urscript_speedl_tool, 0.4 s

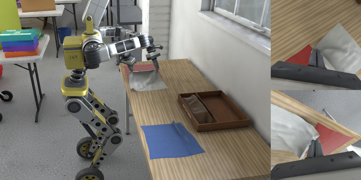R -33 786 1818, 25 91 34, -76 -4 64, 2. L 159 784 1857, 31 91 -28, -65 0 -76, 2. Base. Camera 866, 0 47 89, 100 0 0

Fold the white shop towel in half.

speedl(in_tool([0.019, -0.027, -0.018, 0.00, -0.02, 0.00]), a=5) # right
rq_move(254) # right
speedl(in_tool([0.028, 0.024, 0.006, 0.00, 0.00, 0.00]), a=5) # left
rq_move(255) # left
set_base([0.000, 0.000, 0.000])
